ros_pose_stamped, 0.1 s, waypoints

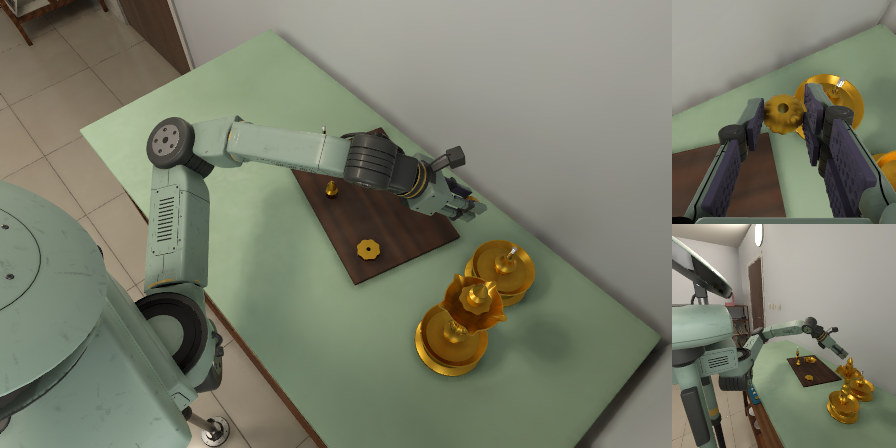R 765 -105 202, 67 -37 -65, -48 -88 0, 34. Base. Camera 278 -312 901, 34 40 -85, 75 -66 -1
pose: {position: {x: 0.7649, y: -0.1049, z: 0.2018}, orientation: {x: 0.878, y: -0.226, z: 0.408, w: 0.106}}
gripper: {position: 0.0335}
base: {forward: 0.0000, left: 0.0000, turn_left: 0.000}

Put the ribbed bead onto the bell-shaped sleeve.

pose: {position: {x: 0.7725, y: -0.1362, z: 0.1992}, orientation: {x: 0.869, y: -0.253, z: 0.408, w: 0.119}}
gripper: {position: 0.0001}
base: {forward: -0.0005, left: 0.0002, turn_left: 0.000}
